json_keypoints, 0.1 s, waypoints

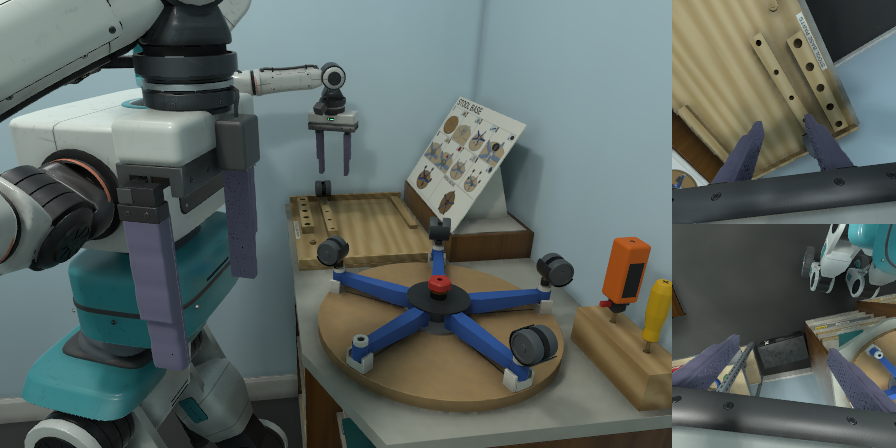R 300 -330 1122, 0 0 -100, 0 100 0, 128. L 181 666 939, 0 9 -100, -100 4 0, 60. Base. Camera 481 -667 1350, -20 90 -39, 98 22 0
{"right": {"points": [299.8, -330.6, 1242.1, 299.8, -404.4, 1122.0, 299.9, -256.4, 1122.2]}, "left": {"points": [180.7, 655.6, 1058.9, 140.7, 667.5, 939.4, 220.7, 664.2, 939.2]}, "base": [0.0, 0.0, 0.000]}

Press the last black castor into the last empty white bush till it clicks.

{"right": {"points": [299.8, -330.3, 1242.0, 299.7, -404.2, 1121.9, 299.8, -256.2, 1122.0]}, "left": {"points": [153.8, 705.1, 1048.3, 111.6, 712.2, 929.2, 190.4, 726.3, 929.0]}, "base": [0.5, -0.1, 0.000]}
